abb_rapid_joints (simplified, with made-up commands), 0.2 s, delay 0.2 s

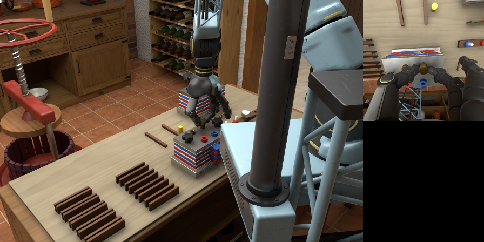R joints -36 39 -16 121 26 23 58, 567 210 161, 0 0 -100, 52 -86 0, 19, tips 0 -22 175, 30 95 176, 0 20 177, -30 95 176. Torso joints 686. Base. Camera -529 393 810, 86 -8 -51, -10 -99 -1
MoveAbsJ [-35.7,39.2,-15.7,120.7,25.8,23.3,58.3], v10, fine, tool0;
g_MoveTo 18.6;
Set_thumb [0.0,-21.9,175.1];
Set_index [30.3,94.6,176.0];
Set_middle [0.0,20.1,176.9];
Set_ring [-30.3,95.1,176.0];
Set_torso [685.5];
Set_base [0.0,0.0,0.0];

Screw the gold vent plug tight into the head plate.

MoveAbsJ [-35.3,39.1,-15.3,120.7,24.9,23.2,56.8], v10, fine, tool0;
g_MoveTo 21.0;
Set_thumb [0.0,-22.9,175.1];
Set_index [30.3,95.2,175.7];
Set_middle [0.0,21.1,176.9];
Set_ring [-30.3,97.1,175.7];
Set_base [-0.1,0.0,0.0];
